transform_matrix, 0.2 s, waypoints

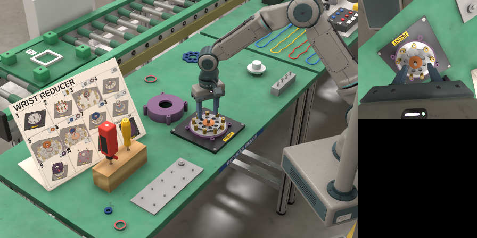R 409 397 83, 0 0 -100, -9 100 0, 54. Base. Camera -973 968 1152, 76 -26 -59, -32 -95 0
matrix: -0.996 -0.085 -0.003 0.409 -0.085 0.996 -0.005 0.397 0.003 -0.005 -1.000 0.083; gripper: 0.054
base: 0.000 0.000 0.000

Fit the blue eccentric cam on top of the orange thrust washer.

matrix: -0.996 -0.085 -0.002 0.408 -0.085 0.996 -0.004 0.397 0.002 -0.004 -1.000 0.083
base: 0.011 0.000 0.051
